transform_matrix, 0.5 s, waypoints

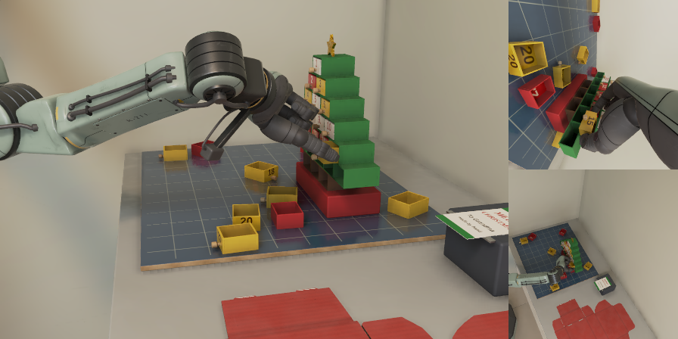R 748 -174 134, 82 -4 -57, 5 100 -1, 31, tips 20 22 149, 20 89 150, 8 54 76, -13 51 67. Base. Camera 461 -938 363, 22 93 -31, 97 -23 -1
matrix: -0.569 0.047 0.821 0.748 0.022 0.999 -0.041 -0.174 -0.822 -0.005 -0.570 0.134; gripper: 0.031; thumb: 0.020 0.022 0.149; index: 0.020 0.089 0.150; middle: 0.008 0.054 0.076; ring: -0.013 0.051 0.067
base: 0.000 0.000 0.000

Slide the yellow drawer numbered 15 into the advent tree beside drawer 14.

matrix: -0.569 0.047 0.821 0.721 0.022 0.999 -0.041 -0.165 -0.822 -0.005 -0.570 0.130; gripper: 0.030; thumb: 0.020 0.023 0.149; index: 0.020 0.090 0.150; middle: 0.008 0.052 0.089; ring: -0.013 0.049 0.079
